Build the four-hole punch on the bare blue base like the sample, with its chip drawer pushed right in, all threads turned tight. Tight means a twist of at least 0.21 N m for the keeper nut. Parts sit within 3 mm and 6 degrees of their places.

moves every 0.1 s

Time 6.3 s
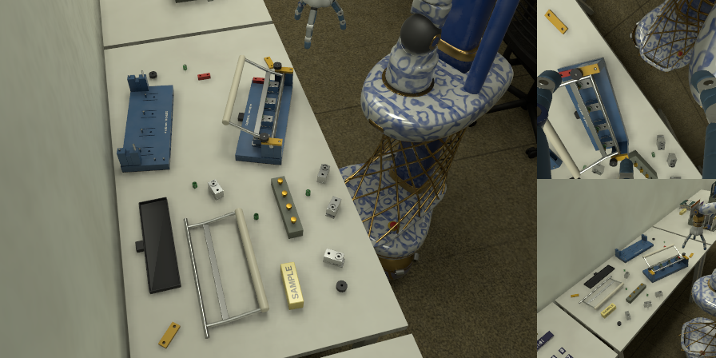C551 R535721571500600501563500422142t500418647i571541647m429541647e611631567

hold
R500497500
R500490500e500491500
R500483500e499482500
R500481500e499478499
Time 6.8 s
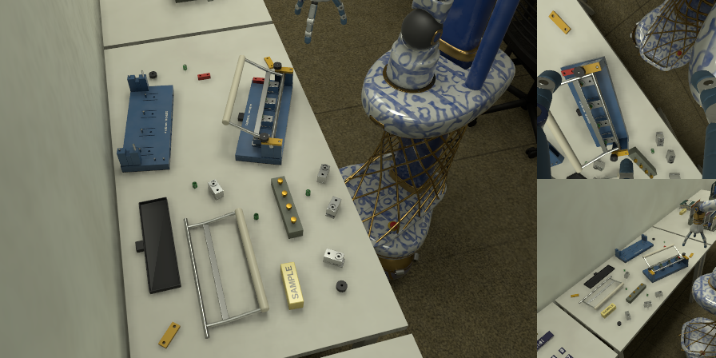C551 R535715571500600501563500422142t500418647i571541647m429541647e611627567

R500483500e499481499
R500490500e499489500
hold
R500500500
hold
hold
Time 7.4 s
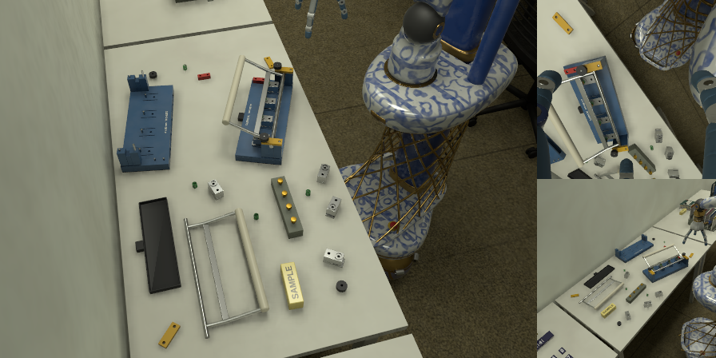C551 R535712571500600501563500422142t500418647i571541647m429541647e611622567

hold
B504502497
B510506491
B517510485
B524514480
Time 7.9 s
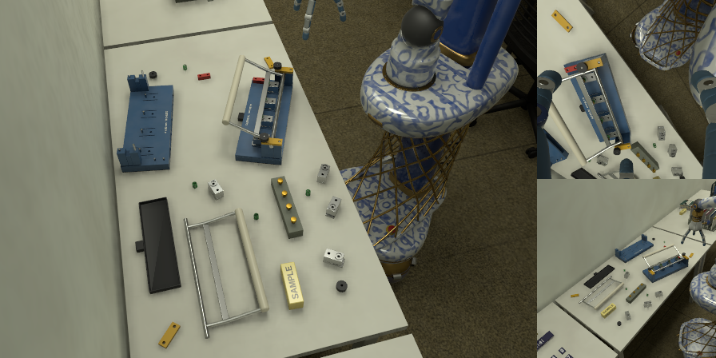C551 R533712568500600500560500420142t500418647i571541647m429541647e609622563

B530517475
B534520470
B539522466
B542524464
B546526462
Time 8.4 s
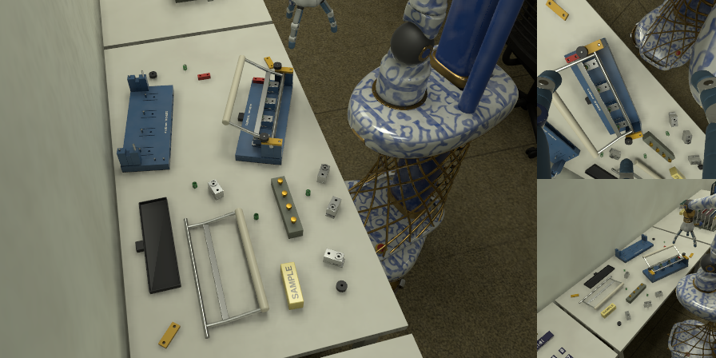C551 R524712556500600500550500413142t500418647i571541647m429541647e601622543

B547526460
B547526459
B547527459
B546526462
B544525463
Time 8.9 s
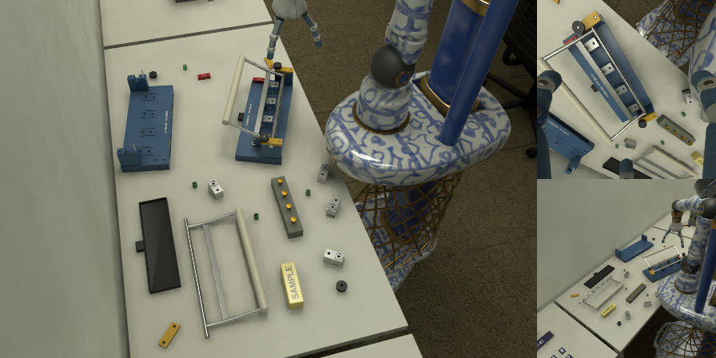C551 R512712543500600501536500407142t500418647i571541647m429541647e585622518

B541523465
B536520469
B531517474
B525515478
B519512483
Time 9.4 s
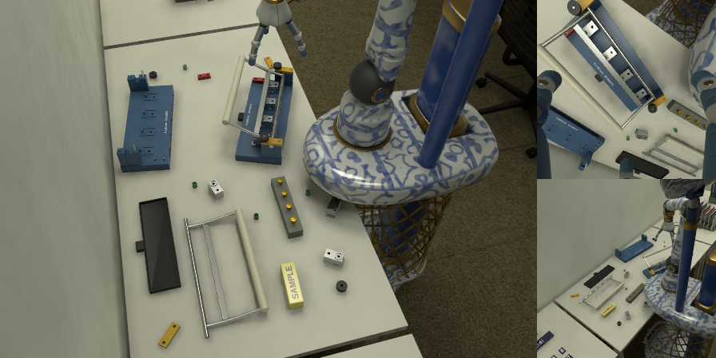C551 R503712536500600501526500403142t500418647i571541647m429541647e572622502

B513508489
B506503495
hold
hold
hold
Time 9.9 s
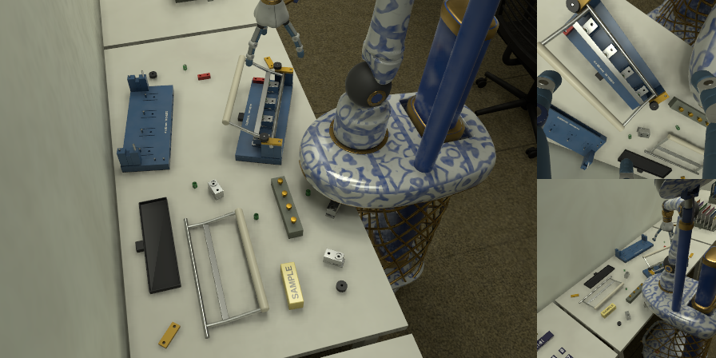C551 R502712535500600500525500403142t500418647i571541647m429541647e569622500

hold
hold
R479507493500492500500t500501500i499500500m501500500
R458514486500483500500t500507500i494497500m506497500
R449516481500480500500t500512500i490494500m510494500
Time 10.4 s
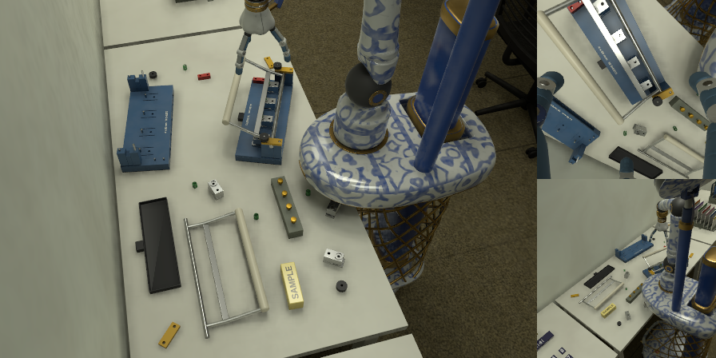C551 R490716531501600500540500408139t500423647i567539647m433539647e559621497

R452515479500480501500t500511500i491494500m509494500
R455515477500481501500t500509499i491495499m509495499
R454515474500482501500t500506500i491495500m509495500
R456515471500482501500t500505500i490495500m509495500
R458514468499482501500t500505500i490494500m510494500
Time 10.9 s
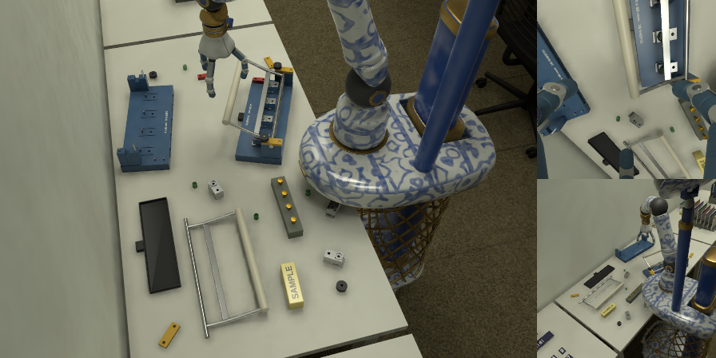C551 R465724517501600501570500428107t500436647i552530647m448530647e533626486

R461514466499483501500t500507500i490494500m510494500
R462514464500483501500t500508500i490494500m510494500
R464514462500483501500t500508500i490494500m510494500
R466515460499484501500t500508500i490494500m510494500
R469517460499484501500t500508500i491495500m509495500e478514498
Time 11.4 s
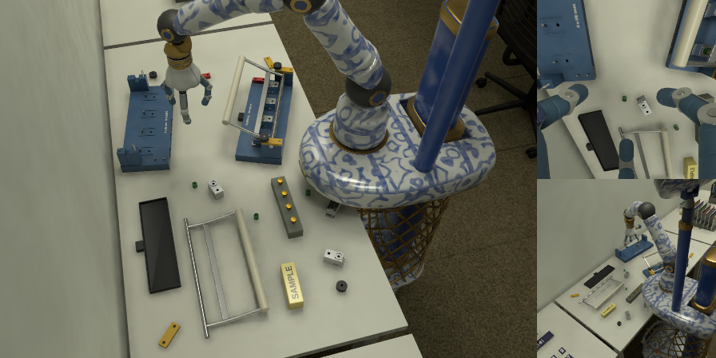C551 R445733497501600501589499454077t500448647i537522647m462522647e517634479

R471519458499484501500t500508500i496497500m505497500e479514502
R473520457499485501500t500510500i497498500m503498500e478515502
R475521457499486501500t500501500m502499500e478517498
R477522456499486501500t500507499i488493497m512493497e478519495
R480521454499486501500t500503500i499500500m501500500e479521493
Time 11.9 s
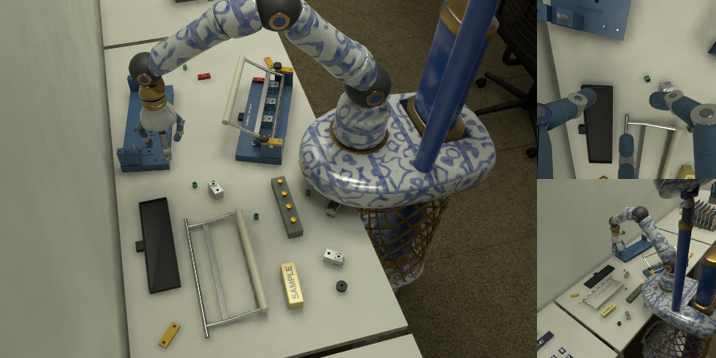C551 R431745473501600501598499481057t500457646i529516646m471516646e504643478

R481521453500486501500t500505500e480523489
R483521453500486501500t500503500i505503501m495503501e480525489
R485521452499486501500t500503500e482526487
R487521452499487501500
R489521451499487501500
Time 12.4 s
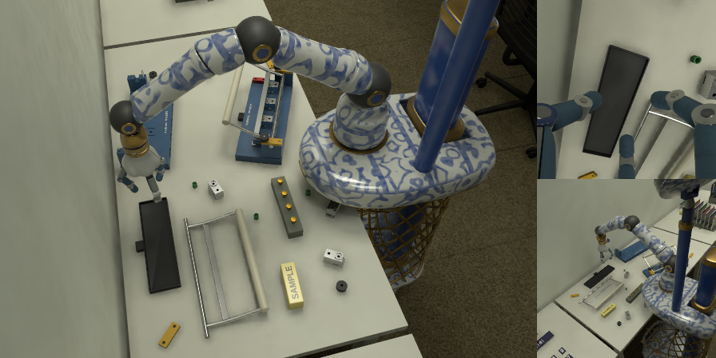C551 R423756447501600501600499507060t500462647i533519647m467519647e493658470

R491521451499487501500
R493523457499489501500
R495526464499491500500
R496528475500493501500
R498527485500496501500
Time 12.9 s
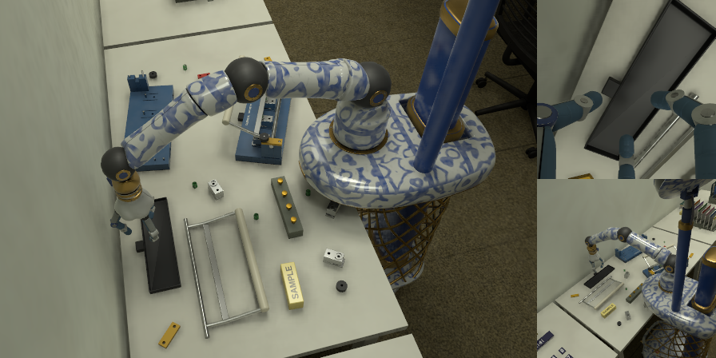C551 R419771427501600501597499524060t500462647i533519647m467519647e488676459

R500516492
R500504498
hold
hold
Rt500497500i492495500m508495500
Ri493496502m507496502
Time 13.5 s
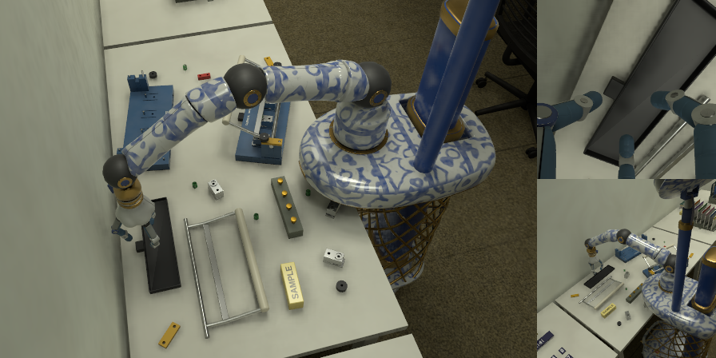C551 R419773426500600501597499525058t500462647i532518647m469518647e487679458

R500500500t500497500i493496502m507496502
Ri491495501m509495501
Ri489494499m510494499
Ri489493498m511493498
hold
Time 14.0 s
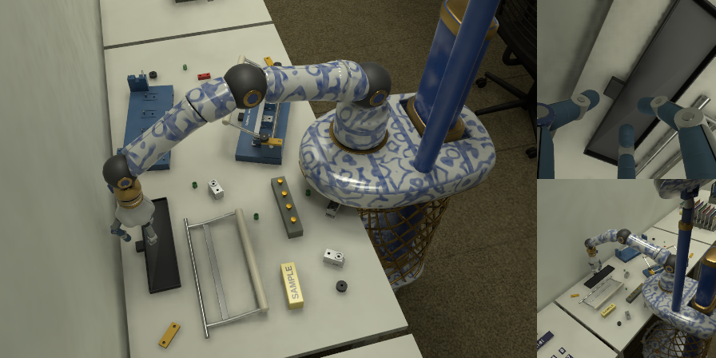C551 R419773426500600501597499525039t500459646i518510648m482510648e487679458

hold
hold
Ri499500500
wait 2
R499511501
R498522501
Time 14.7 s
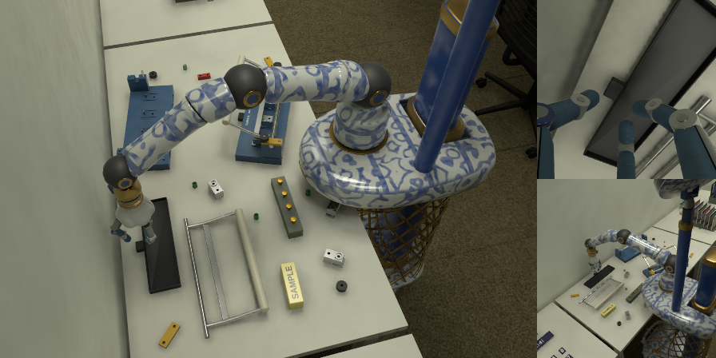C551 R419775426500600501597499525033t500459646i514508647m486508647e486680458

R497523500
R498519500
R498514499499500501500
R498510499
R499505500
